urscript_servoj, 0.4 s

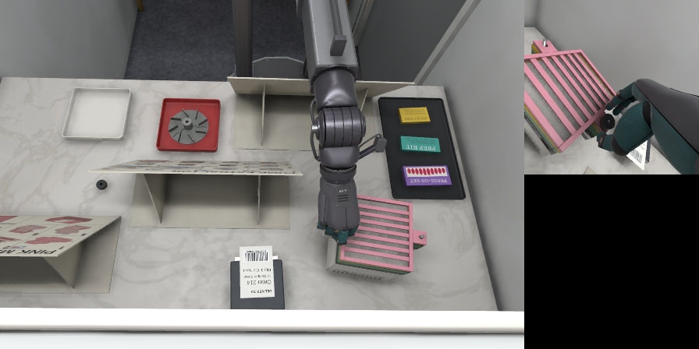R joints 1 92 197 5 -54 -9, 836 21 182, 1 -1 -100, 99 11 1, 40, tips 15 20 122, 24 75 123, 6 75 123, -9 32 78, -18 32 70. Torso joints 704. Base. Camera 1035 -163 902, -40 4 -92, 4 100 3
servoj([0.0091, 1.5978, 0.197, 0.0839, -0.9506, -0.1525])
rq_move(144)
set_thumb([0.015, 0.020, 0.122])
set_index([0.024, 0.075, 0.123])
set_middle([0.006, 0.075, 0.123])
set_ring([-0.009, 0.032, 0.078])
set_little([-0.018, 0.032, 0.070])
set_torso([0.704])
set_base([0.000, 0.000, 0.0000])

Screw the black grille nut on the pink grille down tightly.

rq_move(173)
set_thumb([0.015, 0.026, 0.122])
set_index([0.024, 0.070, 0.123])
set_middle([0.006, 0.070, 0.123])
set_ring([-0.009, 0.031, 0.078])
set_little([-0.018, 0.033, 0.070])
